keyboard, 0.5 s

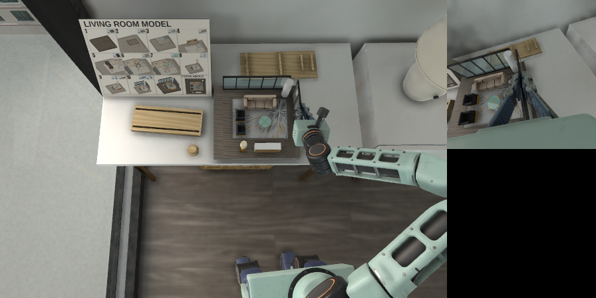R 258 1034 426, 0 63 77, 100 0 1, 5. Base. Camera 1172, 0 96 27, 100 0 0

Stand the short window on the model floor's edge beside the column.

> f11 s9 i4 x5
